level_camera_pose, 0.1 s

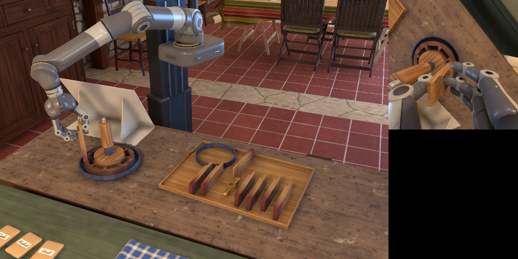R -496 764 1360, 21 98 0, -91 20 -36, 13, tips 0 -46 175, 30 4 174, 0 -10 165, -30 4 174. Base. Camera 957, -1 49 87, 100 2 0
R376691590521598500409520464013t500500500i500500500m500500500r500500500 B500500500

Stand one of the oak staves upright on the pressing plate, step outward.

R380694592520598501409519464000t500504500i500501501m500495497r500500501
